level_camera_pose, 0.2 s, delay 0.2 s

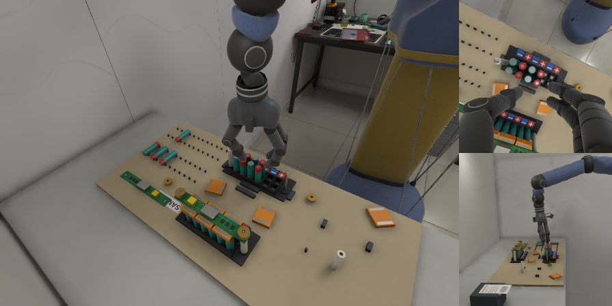R 45 396 418, 7 100 6, 96 -5 -26, 46, tips 0 -36 177, 15 33 178, -15 33 179. Base. Camera 529, -3 67 74, 100 5 0
R511599355507600506596495474046t500500500i500500500m500500500 B500500500

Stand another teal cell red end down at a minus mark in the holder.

R499595360506600506600495492075t500486500i500515500m500515500
